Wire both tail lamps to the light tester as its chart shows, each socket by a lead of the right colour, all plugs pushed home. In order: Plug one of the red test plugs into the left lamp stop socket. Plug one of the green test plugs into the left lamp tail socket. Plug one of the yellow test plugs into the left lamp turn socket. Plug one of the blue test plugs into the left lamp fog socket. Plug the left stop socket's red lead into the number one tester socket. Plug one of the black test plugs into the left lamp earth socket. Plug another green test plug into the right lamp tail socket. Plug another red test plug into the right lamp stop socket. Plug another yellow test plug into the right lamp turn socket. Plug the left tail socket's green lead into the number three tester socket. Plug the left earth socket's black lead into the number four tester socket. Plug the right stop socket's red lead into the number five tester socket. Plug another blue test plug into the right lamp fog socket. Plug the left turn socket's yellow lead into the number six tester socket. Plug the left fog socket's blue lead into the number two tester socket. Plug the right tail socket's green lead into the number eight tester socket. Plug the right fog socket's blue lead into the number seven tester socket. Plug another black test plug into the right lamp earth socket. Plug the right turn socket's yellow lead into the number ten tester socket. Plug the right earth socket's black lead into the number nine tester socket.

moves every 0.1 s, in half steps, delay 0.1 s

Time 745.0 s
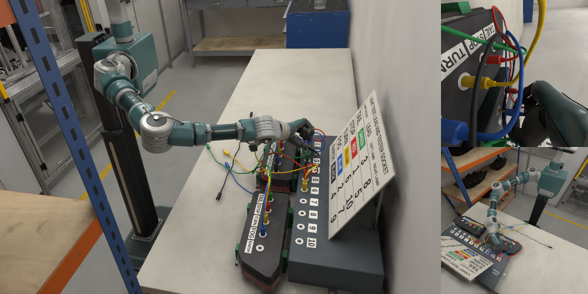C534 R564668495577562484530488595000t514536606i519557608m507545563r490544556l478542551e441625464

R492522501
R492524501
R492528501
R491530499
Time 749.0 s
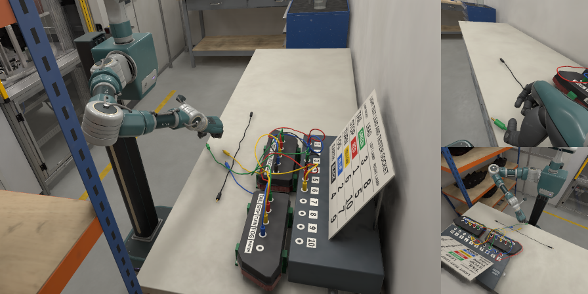C534 R471681540478587545589498546012t517528606i518566608m506543574r490540567l479539560e412607448

R493574505506508509500
R497544503
hold
R499500503
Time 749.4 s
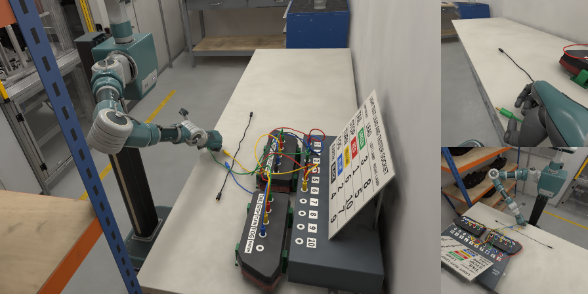C534 R470691540476584548590500543012t517528606i518566608m506543574r490540567l479539560e415612449

hold
R500502504
R497516519498500501500
R495530530498498501500
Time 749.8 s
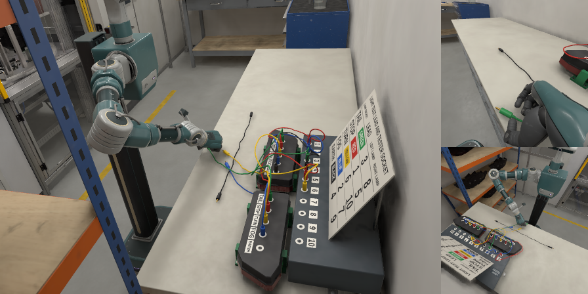C534 R470692541477585548590500543012t517528606i518566608m506543574r490540567l479539560e415612449

R494534528
R494530517
R495518509
hold
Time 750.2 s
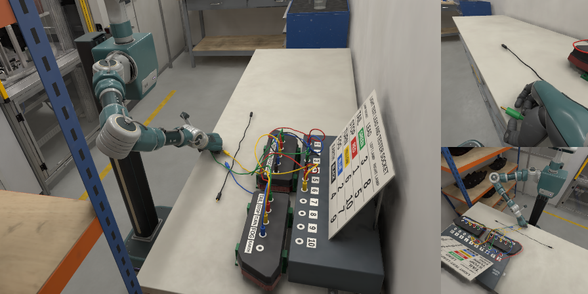C534 R470697545477585548590500544011t518528606i518565607m506543574r490540566l479539560e419618451

Rt500502499i500498499m500500499r500500499l500500499
Rt500504499i500495499m501500497r500500497l500500497
Rt500507498i501493498l501500497
Rt501512495i502489495m500500497r500500497
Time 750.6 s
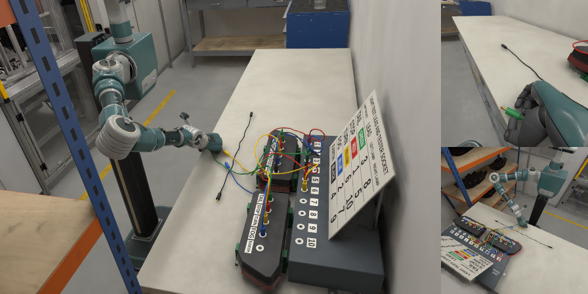C534 R470697545477585547590500544006t518532605i518561606m507543572r490540565l479539558e419619451

Rt502516493i503486493m500500497r500500497l501501498
R493510503t501514494i502487494m500500497l501500498
Rt502513494m500500497r500500497l500500498
Rt502514493i500485492m500500497l500500498
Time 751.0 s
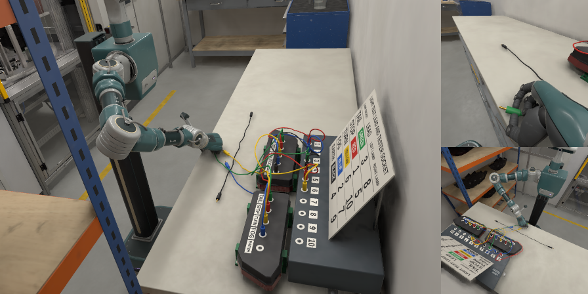C534 R470697545477585547590499545000t518536605i523559606m506543569r490540563l479540556e419619451

Rt502515492m500500497r500500497l500500498
Ri499484491m500500497l500501498
R494506502t502515492m500500497r500501497l500501498
R494498500499500503500
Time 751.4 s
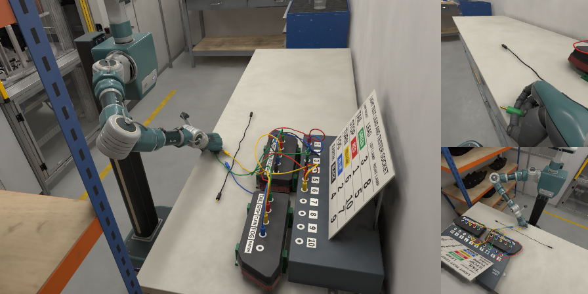C534 R470697545477585547590500544000t517537604i518559606m506543565r490540560l478540553e419619451

R494484500
R497468503m500501499r500501498l500501498
R498462505t502511494i503487493
R498474505t502507497i502492496m500501499r500501498
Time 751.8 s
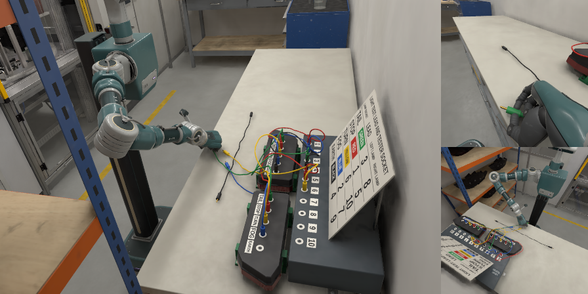C534 R469692545476585547590501544000t517537605i518558607m506544563r490542557l478542551e417616450

Rt501505497m500501499r500501499
Ri501493496r500502499
R499500503t501506497
hold
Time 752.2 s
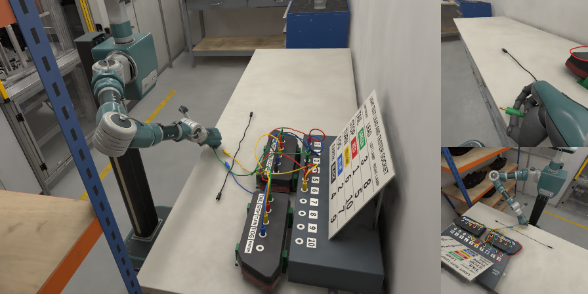C534 R469691545476585547590501544001t517536605i518558607m506545562r490543555l478542550e417615450

hold
R501482476496498495500
R505454436487496488500
R507440405483496483500t501508496i501492496
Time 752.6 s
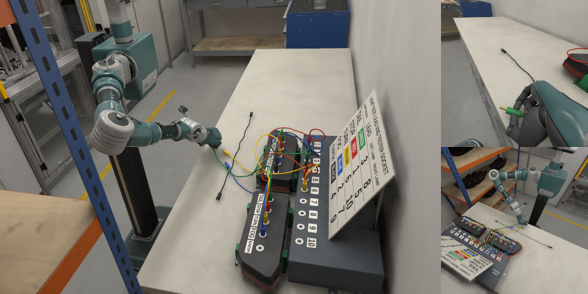C534 R470687538479588543589499545001t517536605i518558607m506545562r490544555l478542550e412610448

R506448390483494483500
R507458383481494484500t502509495i502491495m500500501
R509460382481494484500t502511494i502489494
R509462382481494484500t502513493i503488493
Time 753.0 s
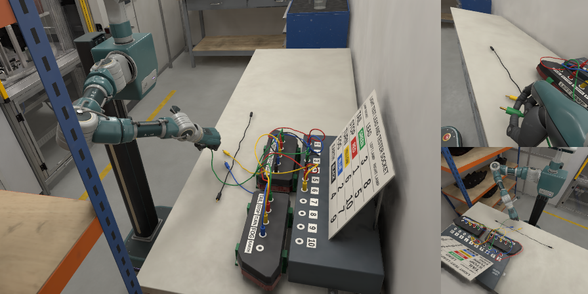C534 R472678516488594532588495548000t517536605i518558607m506545562r490544555l478542550e395606446

R507462383481494484500t502515492i503486492
R507462383481494484500t502516491i502484490
R508462380481494484500
R508462380481494484500t504517490i502484490
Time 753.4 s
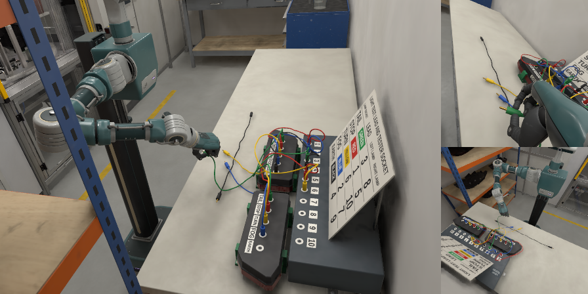C534 R475669486500599517584491553000t516537605i519558607m506545563r490544555l478542550e377606447

R507462381481494484500t504515492i503486492
R511462382480494482500t503517491i503484491
R516462384478494483500t503512494i503488494m500500499
R528460388478494483500t502507496i502492496
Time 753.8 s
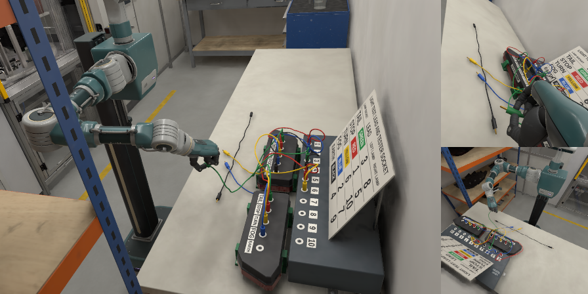C534 R477662463510599505581489557000t517537606i519558608m506545563r490544555l478542550e373606448

R541456393477494481500t502508495i499491494
R558456402477494479500t502509495
R570456412477494479500t502508496i499492496
R586458425475494480500t502510495i502491495
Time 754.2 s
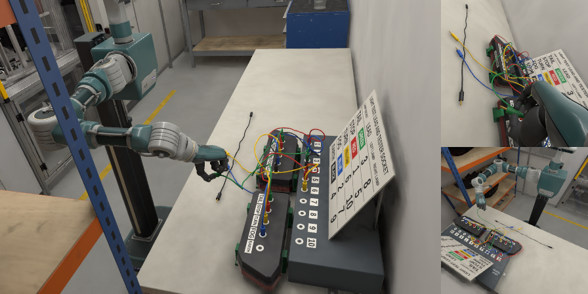C534 R488653440524597490577487563000t517536606i518558608m506545562r490544555l478542550e378605447

R599458441476494482500t502512494i502489494
R610460456477494481500t502514492i502487492
R615462469479496480500t503515491i503486491e602464509
R618464477480496482500t503517490i502484490
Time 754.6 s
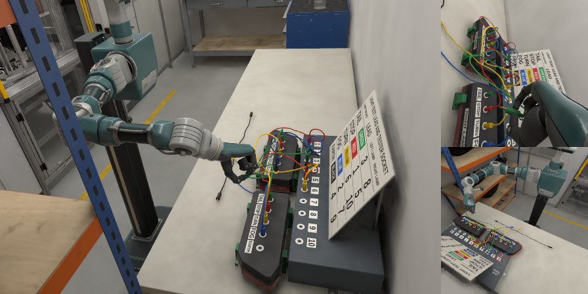C534 R513644426539589476572487569000t517536606i524558608m506545562r490544555l478542550e401601446

R620456478477496481500t504518489i499483489
R621474484477496481500t504518489i502483489
R618488483477496479500
R590522488477494481500
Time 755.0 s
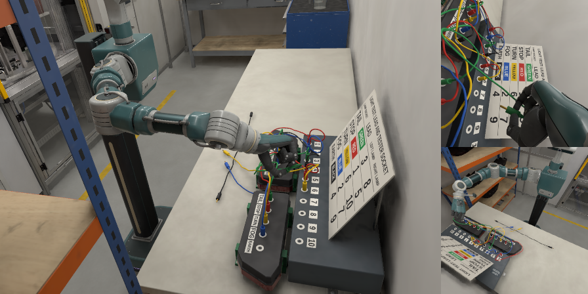C534 R536637421550580465568489572000t518537606i518558608m506545562r490544555l478542550e419599450

R552566496480496482500e545550521
R517594500480496482500e510564503
R500600504483496483500e493574499
R495590504487498488500e493572503
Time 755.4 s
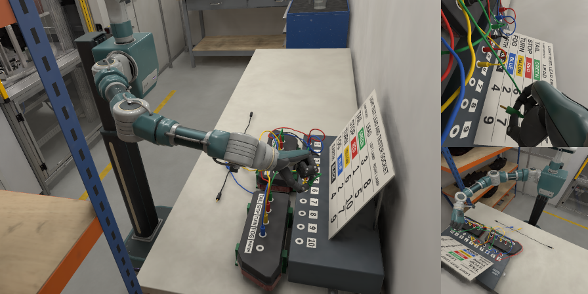C534 R547654419561566456564492577000t518537606i518558608m506545562r490544555l478542550e429612454

R498574505t503514492i503487492e504562511
R500546504497500497500t502509495i502491495
R498520505t502508496i502492496
hold
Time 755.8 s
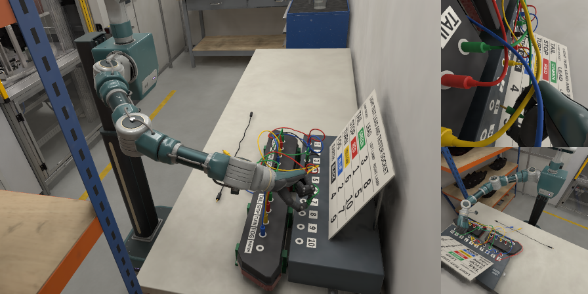C534 R547665419563563455563492577000t518536606i518558608m506545562r490544555l478542550e429620455

hold
hold
hold
R498498505
R499496507
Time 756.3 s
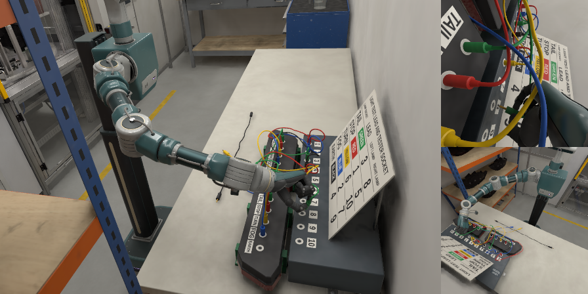C534 R547665419563563454563492577000t518536606i519558608m506545562r490544555l478542550e429620455

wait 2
R497496503
hold
R495498504498498501500
R493504505489498500500
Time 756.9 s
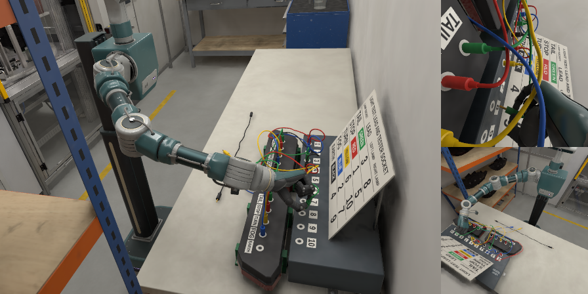C534 R547665419563563454563492577000t518536606i519558608m506545562r490544555l478542550e429620455

R493508505483498500500
R494510507487498501500
R494510507494500500500
R494510507
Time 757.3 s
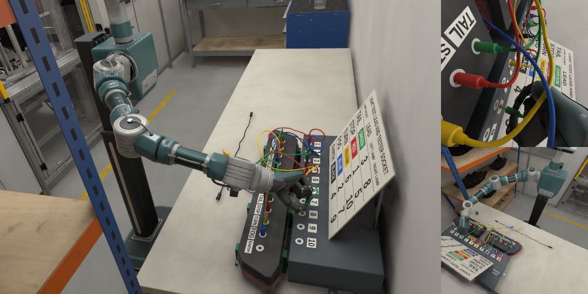C534 R546667420564559450562499579000t518536606i519558608m506545562r490544555l478542550e427620454

R494508507
R492502507
R490500508
R488504509t501511495i501490494m500500501
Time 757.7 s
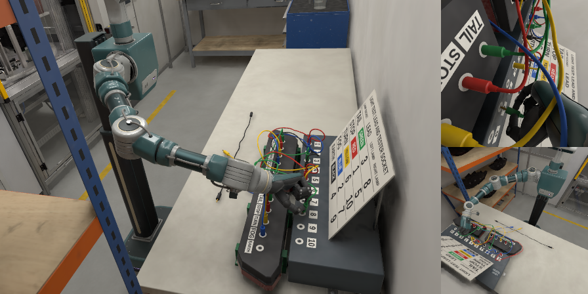C534 R545668420564558450562500578000t518536606i519558608m506545562r490544555l478542550e426621454

R489506511501500502500t502512493i502488492
R492508507504500505500t502514492i502486491
R495510504506500509500t502515491i501484490
R496512500505500507500t503517490i498483489
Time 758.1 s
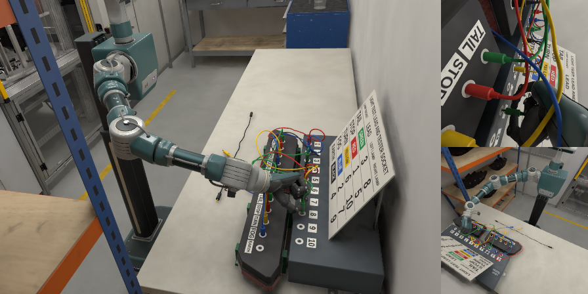C534 R544669422563560451562499578000t517536606i524559609m506545563r490544555l478542550e425621453

R498512501t504518489i501481487
R499510503
R497510503i504482488
R497512503
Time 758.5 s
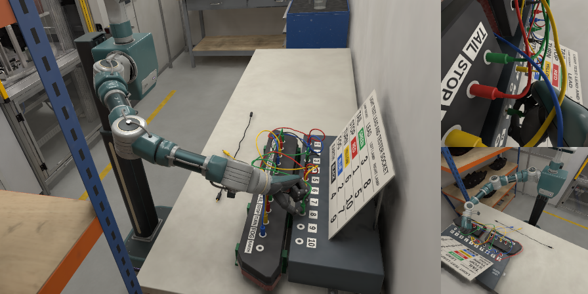C534 R544671421561563452562499578000t515537605i519559609m506545563r490544555l478542550e426621454

R497516503
R497518503
R499520503
R499516503
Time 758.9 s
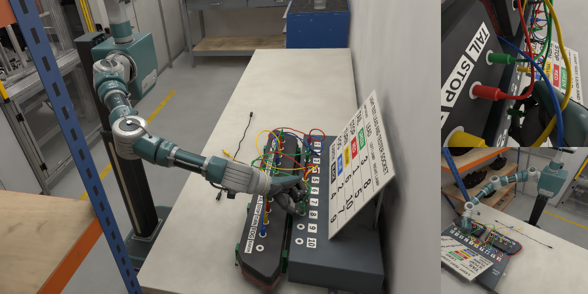C534 R544672421561563452562499578000t515537605i518559609m506545563r490544555l478542550e427622455

hold
hold
R497504503t505517490l500500501
R497498503500500500500t504510494i503488492m500499503r500499502l501499502
R497496503t503499499i501499497m500500506r500499504l501498505
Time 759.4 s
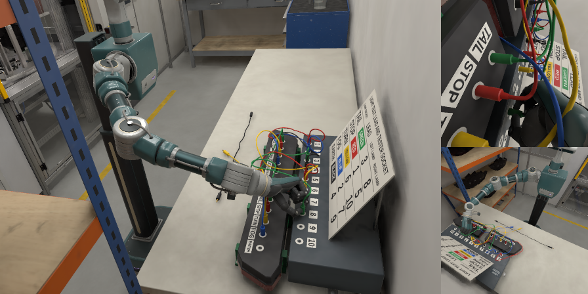C534 R544672421561563452562499578000t515537605i518559609m506545563r490544555l478542550e427622455

Rt502492502i499506499m500499510r500497509l501497506
Rt501491503i497507499m500499508r500498506l501498507
R494492507501500502500t501491503i498508501r500499504
R481482518508500510500t500497500i499503500r500500504l500500502e494470491
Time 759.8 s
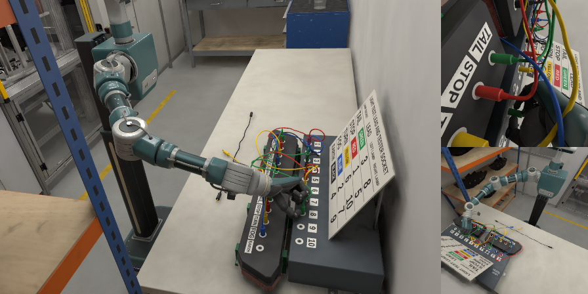C534 R543672421561563452562499578009t517529607i518565607m506544573r490541563l479539558e425622454

R468468528517500521500m500500501r500500505e489452487
R462452530527500535500i500499500r500500503l500500501e509442494
R464438529535500544500r500499500e529448508
R469420532538502547500r500500499e543446517
